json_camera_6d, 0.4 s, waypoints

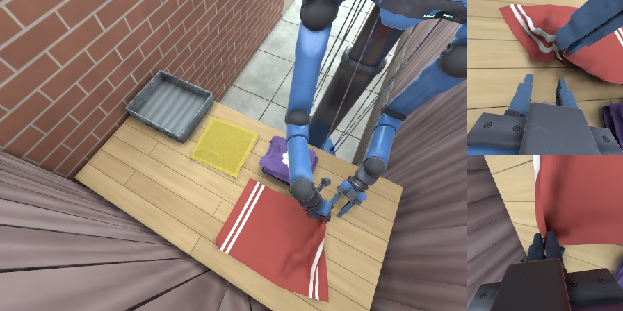R 350 233 827, 58 55 59, -66 -11 75, 8. L 408 221 876, -53 80 28, -74 -60 30, 40. Base. Camera 977, -3 -41 -91
{"right": {"position": [0.350, 0.233, 0.827], "rotation": [-0.478, 0.826, -0.299, -0.656, -0.109, 0.747], "gripper": 0.008}, "left": {"position": [0.408, 0.221, 0.876], "rotation": [-0.407, 0.049, -0.912, -0.743, -0.599, 0.299], "gripper": 0.040}, "base": [0.000, 0.000, 0.000]}

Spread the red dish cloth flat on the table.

{"right": {"position": [0.350, 0.233, 0.827], "rotation": [-0.475, 0.827, -0.301, -0.661, -0.111, 0.742], "gripper": 0.007}, "left": {"position": [0.402, 0.223, 0.879], "rotation": [-0.401, 0.065, -0.914, -0.757, -0.585, 0.291], "gripper": 0.040}, "base": [0.001, 0.000, 0.000]}
